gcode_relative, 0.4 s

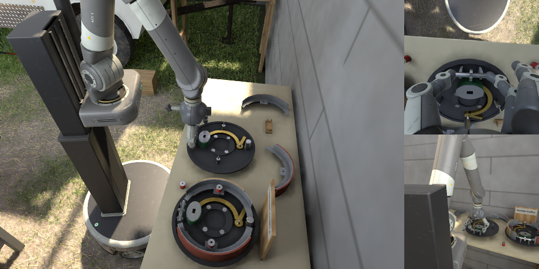R 385 -133 80, 1 1 -100, 22 98 2, 66, tips 0 -47 175, 30 95 176, 0 42 178, -30 94 176. Base. Camera 367 -839 827, 5 69 -73, 100 -7 0

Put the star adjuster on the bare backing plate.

G91 G1 X0.0 Y0.0 Z0.0 A0.0 B0.0 C0.0 S121.9
M100 (thumb) 0.0 -52.3 4.7
M100 (index) 0.0 -4.6 2.0
M100 (middle) 0.0 52.7 7.6
M100 (ring) 0.0 -3.8 2.3
